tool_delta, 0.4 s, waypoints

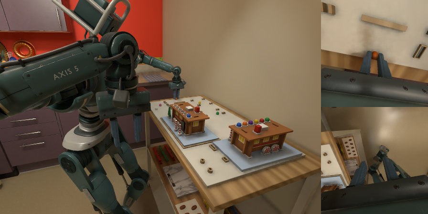R -83 224 339, 0 100 0, -91 0 -41, 40. L 120 415 1202, 0 100 0, -95 0 -33, 16. Base. Camera 446, 0 38 92, 100 0 0

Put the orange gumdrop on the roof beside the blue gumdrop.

R500500500 L562521455500500500497 B500500500
